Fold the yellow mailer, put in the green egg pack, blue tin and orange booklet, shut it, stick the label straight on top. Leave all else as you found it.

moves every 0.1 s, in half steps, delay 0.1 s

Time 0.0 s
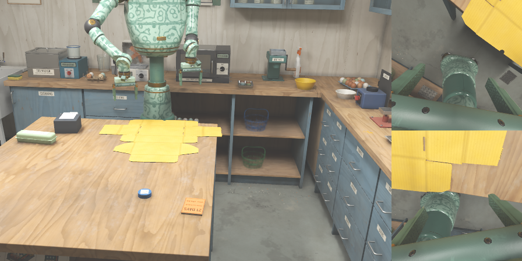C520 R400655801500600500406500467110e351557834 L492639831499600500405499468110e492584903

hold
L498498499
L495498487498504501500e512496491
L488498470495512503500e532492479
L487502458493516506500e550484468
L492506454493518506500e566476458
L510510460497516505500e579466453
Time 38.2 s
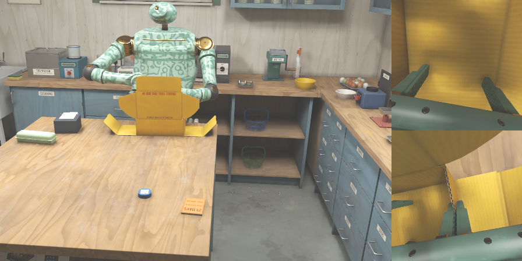C520 R423672757500594467400500498003e354616798 L455687765482598504519499598096e522643805

hold
R500510500
hold
L506512500498498499488
L513478509496504491500
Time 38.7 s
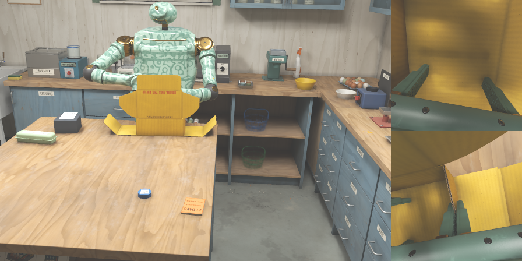C520 R423673758501595468400500498002e353616799 L455687765483598504519500598096e522643805

L522438519494512485500
L526416528494512485500
L531420541496510486500
L538434558
L545448571501502496500e560466493
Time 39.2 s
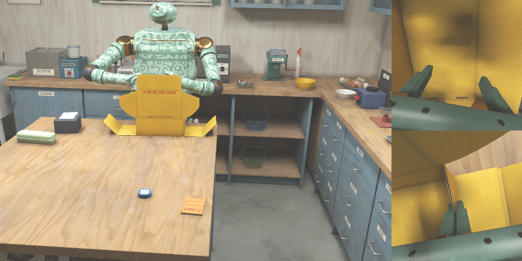C520 R423673758501595468400500498002e353616799 L460672772493600501527501596084e528635799

L554458571499502496500
L561466560497504497500
L572480539494506493500
L577496517491508490500e563490527
L554514500494508493500e539510531
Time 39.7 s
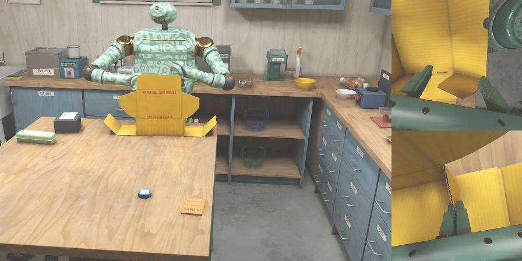C520 R423673758501595468400500499002e353616799 L476662788498600496532504595084e545626800

L525526493497504497500
L508524490
L503514487499498498500
L504502474500492500500
L506492461498484501500
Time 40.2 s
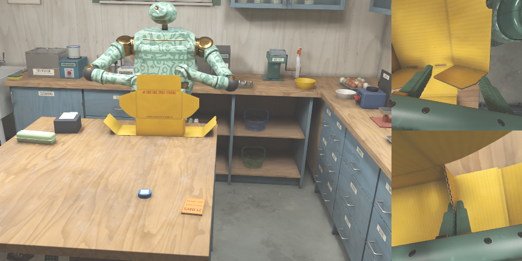C520 R422673758500595468400500499003e353616799 L482666786500600495534505594085e550629805

L507488457499478502500
L509488454499476502500
L511494454496474501500
L511498454496474501500e495502497
L511504454497474503500
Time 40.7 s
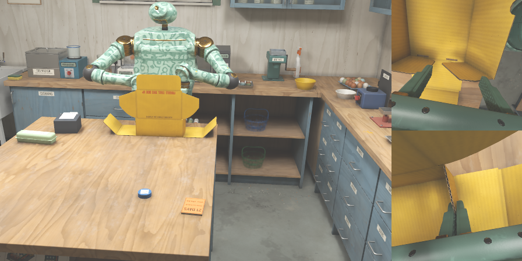C520 R422674758500595468400500499002e353616799 L483663777500600495516505599085e550625802

L509510454497476503500
L505516455496484501500
L502520460
L502520475
hold
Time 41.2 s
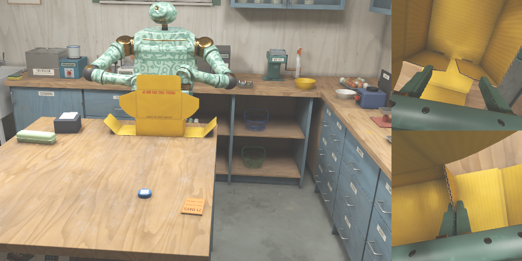C520 R422674758500595468400500499002e353616799 L485663765500600496500504600084e547625800

hold
hold
R502504499502498499490 L503516495496504499500
L501516489498508499500
L503518489504508499500
L504520491508504498500
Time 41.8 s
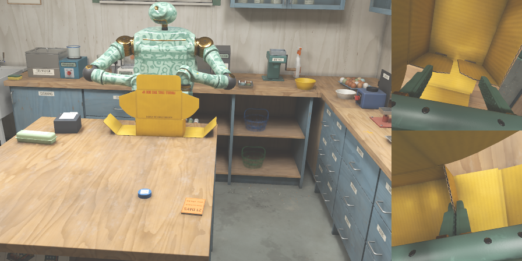C520 R422674758501595468400500498002e353616799 L485663763499600497503503600084e546625800

L503520495504500499500
L500518500
L501516502
R502504499502500499518 L501516502496500499488
hold
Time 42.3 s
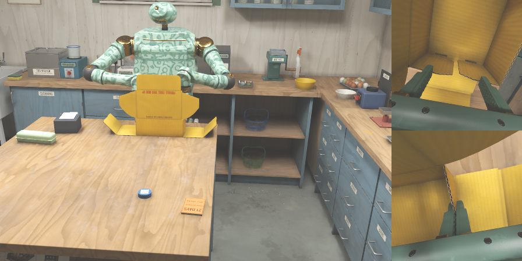C520 R422674758500595468400500499002e353616799 L485664761500600501504499600083e544625799

L501514502498500501500
hold
R501492498
R498458494503504497500
R494422491505508495480
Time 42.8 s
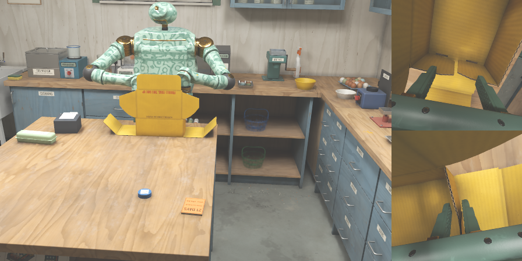C520 R423673758501595470400500499020e353616799 L485665761500600500504500600071e544625799

R475416498505508495500
R453432508507504496500
R427464515514502492500
R411492515521500486500
R403506517525498483500
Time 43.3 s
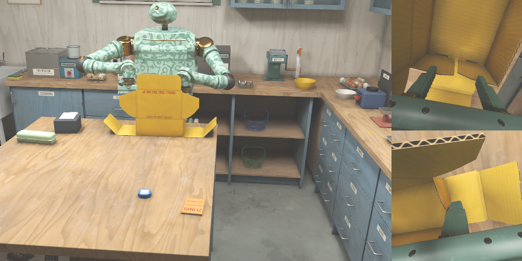C520 R410656759506597478400507504000e343605801 L485665761500600500504500600071e544625799

R403510517525496483500
R405512517522496482500
R407516514518498481500
R410526511511498479500
R421536506505498480500
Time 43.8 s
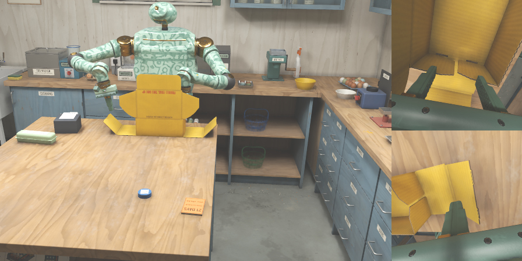C520 R384660763524597497403524504000e327603820 L485665761500600500504500600071e544625799

R449548503500500485500
R479558499499500490500
R508568498
R524568498
R520542499
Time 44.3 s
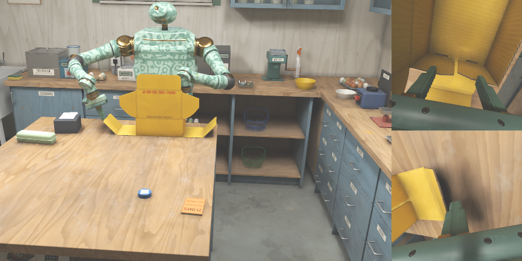C520 R377675764534594499406534504000e324607827 L485665761500600500504500600071e544625799

R508514500
hold
hold
R510508506500500500526
R520514511500500500540
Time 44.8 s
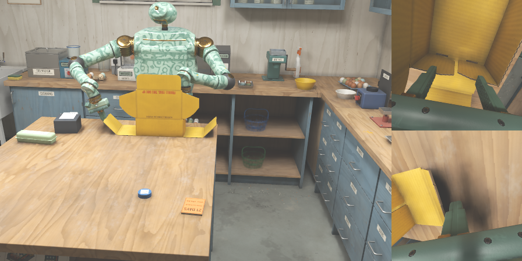C520 R379679764534594499406534504000e325610826 L485665761500600500504500600071e544625799

R531514508
R540510502
R537504499499500498500
R529496499499500496500
R522482498501500496500
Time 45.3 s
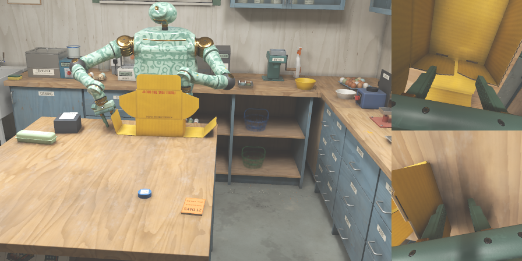C520 R387682765535594498406535504040e327613824 L485665761500600500504500600071e544625799

R522464498501500496500
R532450498
R543444497
R555446496
R565450495
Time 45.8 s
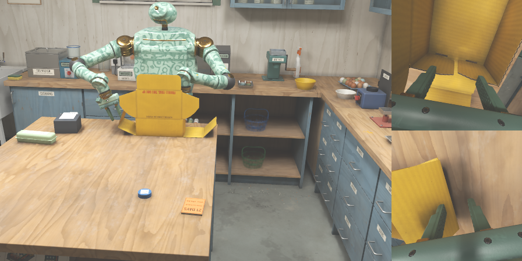C520 R395671765537593499407537504040e328611822 L485665761500600501504499600073e544625799

R571462496
R575472495
R575484495500500500500
R571492496501500502500
R565500495500500506500
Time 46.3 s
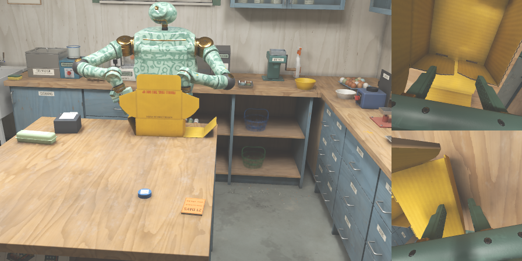C520 R414662764537593498407537504040e336610811 L485665761500600500504500600071e544625799

R557508496501500510504 L501512504
R541518498501500512500
R522526498502500514500
R510538499501500518500
R504550501502500524495
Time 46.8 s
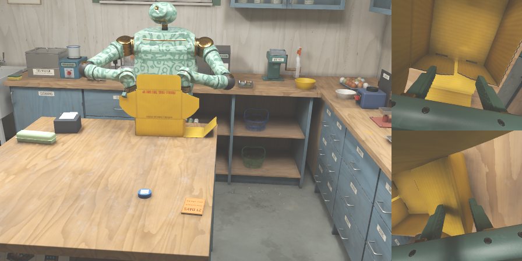C520 R425665764528596499404528504044e347612801 L485665761500600500504500600072e544625799

R500558500502498531500
R494558500502498532486
R492548500503500526500
R488542501501500518487
R484534500
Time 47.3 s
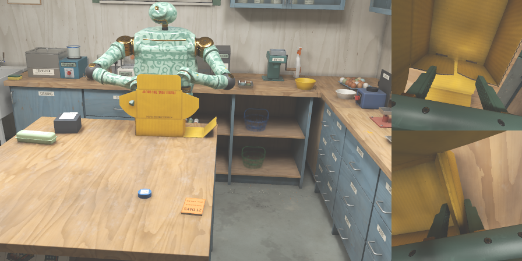C520 R425678764502600500400502504020e358614795 L485665761500600501504499600071e544625799

R488530501
R488524501
R490520501
hold
R490514501501500502485
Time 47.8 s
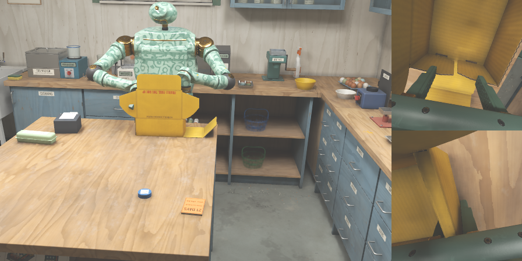C520 R423683764501600499400501504015e358616795 L485665762499600501504499600071e544625799

R490514501
hold
hold
hold
hold
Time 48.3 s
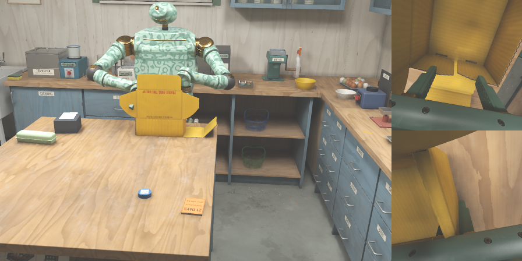C520 R423683764499600499400499504008e359616795 L485665762499600501504499600071e544625799

hold
R494514500502500499508
R498516501
R498520501
R496526501
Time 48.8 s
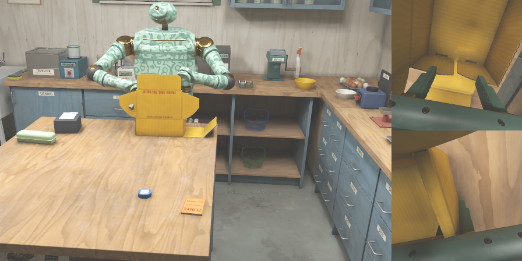C520 R423683764500600499400500504009e359616795 L485665762500600500504500600071e544625799

R494526500501502504500
R490526501502502508510
R486526502502500514508
R484524500502500516507
R482524501503502518500
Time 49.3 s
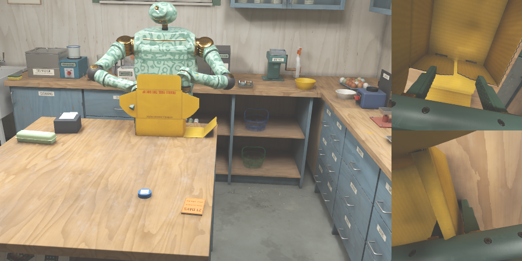C520 R423684764496600500400496504019e360616795 L485665762500600501504499600071e544625799

R484524500503502518505
R488526501501500512500
hold
R492526500
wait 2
R500522500501502496500e495520512 L516484500500472500460
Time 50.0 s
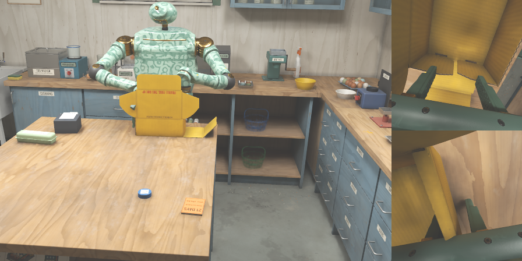C520 R421684764488599500401488504032e363614793 L485665762500600501504499600071e544625799

R508518500500502485492 L536460497501444502460
R508514500500500485500 L548464496502432506460e551468512
R506514500501500487492 L555486496506430509461e550484524
R504514499 L557500497508432508500e549490529
L557500496508432508500e547488531
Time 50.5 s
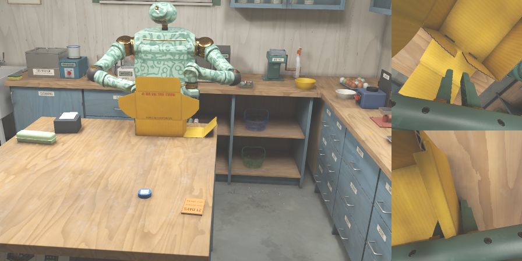C520 R423683764499600500400499504016e359617796 L494659762496600503459496591001e554619801

L555500496508432508500e548488533
L557500496506432509500e546488535
L555502496506434509500
L555502496508434508500
L559504495509436510500
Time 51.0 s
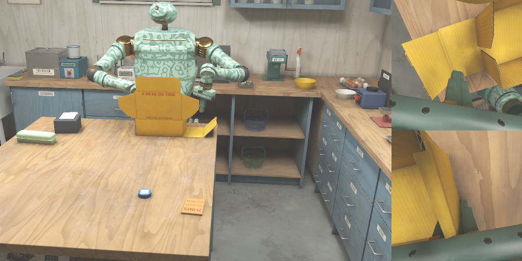C520 R424683764500600499400500504016e359617796 L510659761486599503414486548000e566616810

L563508494507442511500
L571518494506458515500
L577532494505478519500
L563548496503492518500
L534560497502498514500
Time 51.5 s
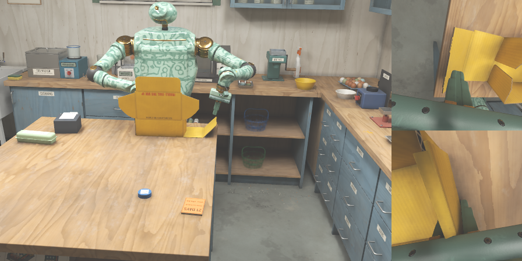C520 R424683764500600499400500504016e359617796 L526661760474597501404474506000e576613823

L499572498500500508500
L477576500
L479550499
L492518500
hold
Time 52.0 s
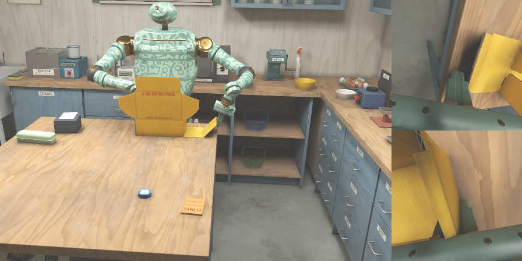C520 R424683764500600499400500504016e359617796 L529678760466594501406466504000e575621826

hold
L499500498
hold
L499500496
L498500494
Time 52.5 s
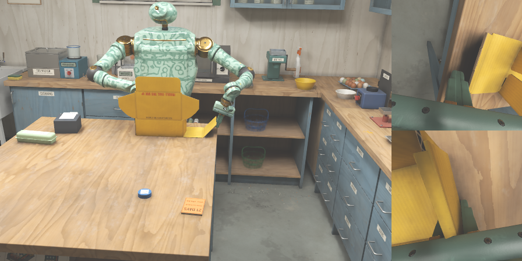C520 R424684764500600499400500504016e359617796 L529679760466594501406466504000e575621826

hold
hold
hold
L495508497500500500526
L488516495500500500540
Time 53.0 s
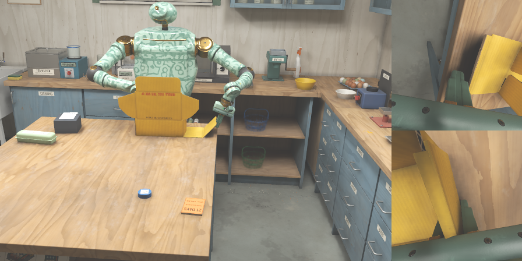C520 R424684764500600499400500504016e359617796 L529679759466594501406466504000e574621825

L474516496e484520494
L465512499
L465506501501500502500
L471498501501500504500
L477482500501500504500
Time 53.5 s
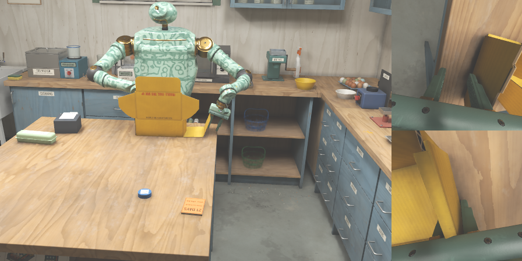C520 R424684764500600499400500504016e359617796 L522682759465594501406465504040e571624824

L477464500501500504500
L467450500
L456446499
L446448500
L436452500
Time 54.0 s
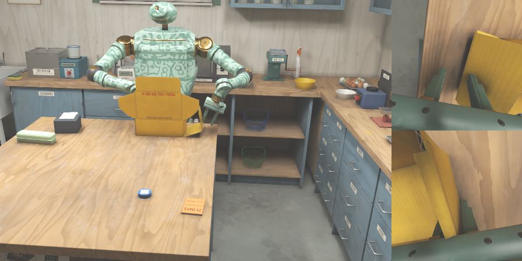C520 R424684764500600499400500504016e359617796 L515672760463593502407463504040e571622821

L428462502
L424472501
L426484501499500498500
L430494502
L434502501498500494500
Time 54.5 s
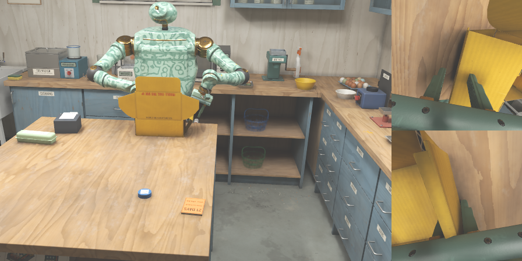C520 R424684764500600499400500504016e359617796 L498663760463593502407463504040e565621812

L442508501500500492504
L461516500499500490500
L479526499498500486500
L489540499499500480500e469514485
L495552497499500473500e463516485
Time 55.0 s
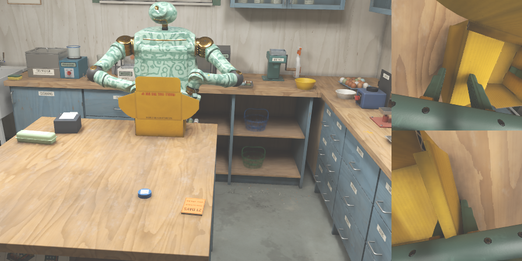C520 R424684764500600500400500504016e359617796 L484665761471596501404471504040e555622804

L499556498498500469495e462514483
L503556497498500469483
L510548497500500475500
L514542498499500482487
L518534497499500490500
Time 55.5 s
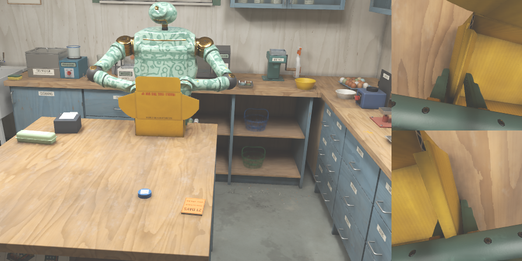C520 R424684764500600499400500504016e359617796 L483677761493600500400493504028e546625800

L514530498
L512522499
L510520497
L510514497
L510512497499498498485
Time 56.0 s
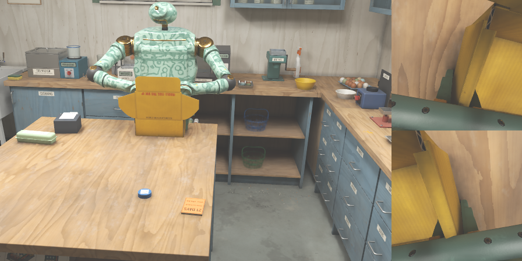C520 R424684764500600499400500504016e359617796 L485684761499600500400499505015e545627801

hold
L510512497500500500500
hold
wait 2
L508514498500500500508
L503516497
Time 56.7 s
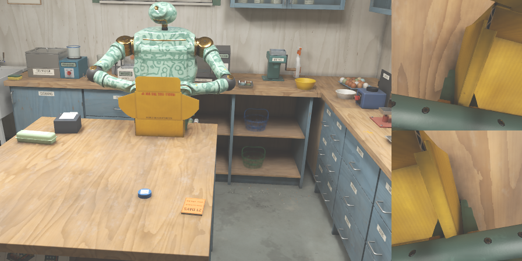C520 R424684764500600499400500504016e359617796 L485684761500600500400500504008e545627801

L503520497
L503526497499500498500
R498514501 L508526498500500494500
L512526497499500490510
L514524496500500485508
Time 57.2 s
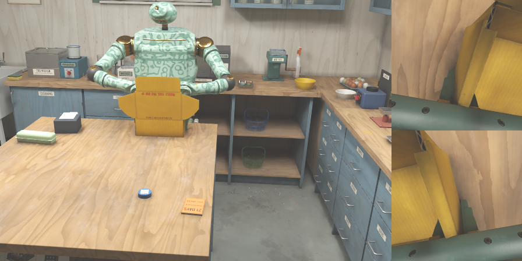C520 R424683764500600499400500504016e359617796 L485684761500600499400500504009e545627801

L515522496500500484508
L515524496500498484500
L514524496500498484504
L512524497
hold
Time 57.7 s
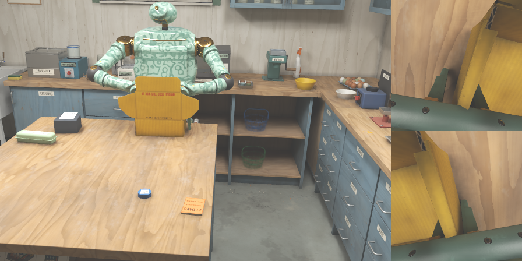C520 R424683764500600499400500504016e359617796 L487685761510599499401510504031e542626798

hold
R499500498500502500514 L495504495501500510500
R499484496 L484482494502500522500
R499450496 L488448495501500518500
R500418500 L496416499
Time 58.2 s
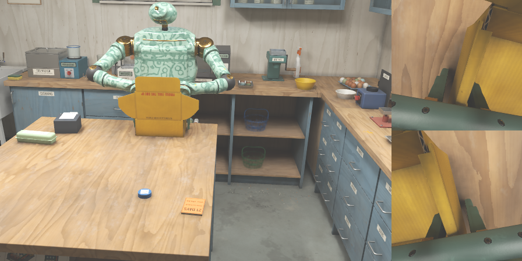C520 R423681763500600500400500505030e359616795 L485682760502600501400501505031e544626799

R501402502 L501400502498500501500
R495404503500500500540 L505400503498500501513
R465420507494500500540 L538416511490500501500e545454507
R436440515488500501538 L573430520482500501500e578468537
R419450523482500503500 L590436526478500502500e591470555
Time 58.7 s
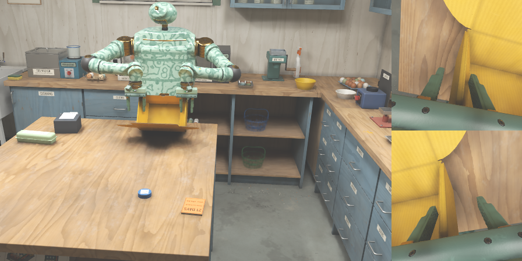C520 R421659763500600497400500505071e353602794 L488659760499600496400500505045e551613797

R410452521481500505500 L597438524477500500500e589466564
R500500500500500500500 L500500500500500500500
hold
R492502502501500504505
R490502503
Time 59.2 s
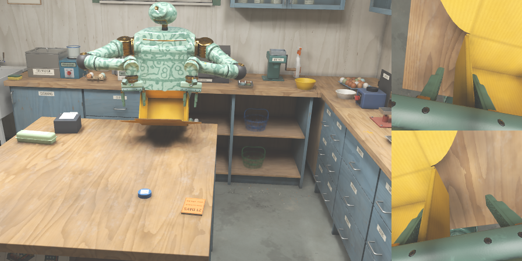C520 R417653766506599491400506505100e346599798 L492653764494599490400495505046e559610801

hold
hold
hold
hold
R502502499499498504491 L504500501499500496497
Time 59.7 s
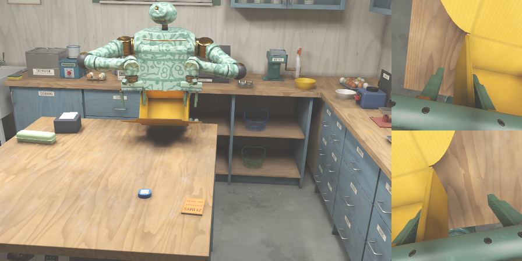C520 R417653766504600492400505505107e347599797 L493652764495599490400495505045e559610801

R508502500499498504475 L502500499499500496491
R510502499 L501502498499500496500
R506504498501500504482 L506500498499500496492
R510502499501500504500 L502500499501500496500
R506502498500498506482 L506498498499500496492
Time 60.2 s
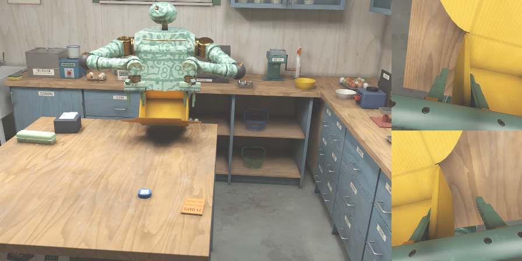C520 R421653766503600492400504505067e350599795 L492653765497599490400498505032e558610800

R510502497 L504500499499500496500
R506504498499500504481 L508500498498500494492
R508502500 L502500499
R504502499501498504482 L508500498499500496491
R510500499 L506500498
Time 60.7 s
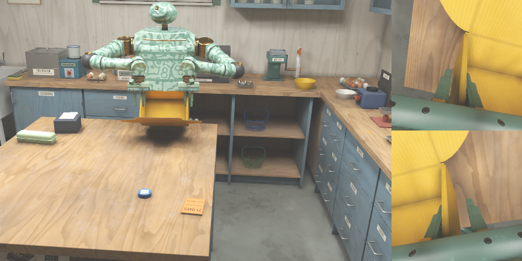C520 R424653766501600491400502504034e354598792 L491653765500599489400500504020e556609798

R503502497499500504481 L511500495499500496486
L508500498
R491504498501500502500
hold
hold
